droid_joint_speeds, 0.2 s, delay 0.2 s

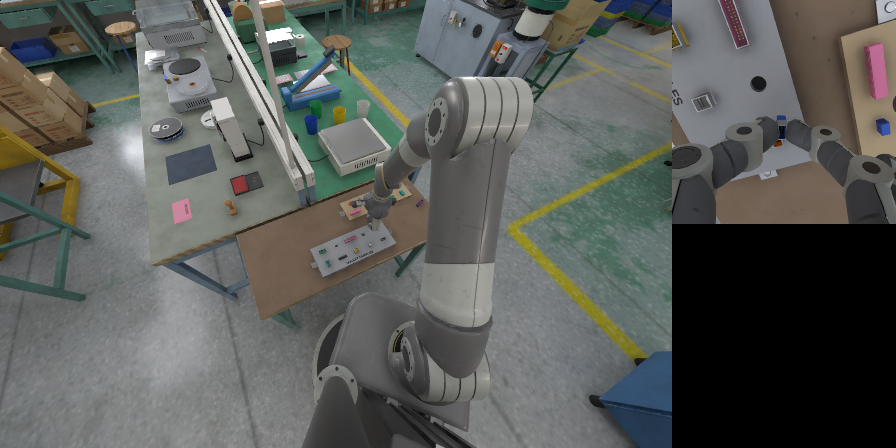R joints -21 40 3 114 -3 31 -15, 500 207 78, -3 6 -100, 90 43 0, 3, tips 0 -16 175, 30 95 176, 0 10 178, -30 94 176. Torso joints 831. Base. Head 20 60. Camera 3 179 883, 47 17 -87, 34 -94 0

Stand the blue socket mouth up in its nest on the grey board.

[-0.30, -0.04, 0.16, 0.18, -0.05, -0.12, 0.04, 1.00, 0.000, 0.000, 0.000, 0.000, 0.000, 0.000, 0.000, 0.000, 0.000, 0.000, 0.000, 0.000, 0.000, 0.000, 0.000, 0.00, 0.00, 0.00]
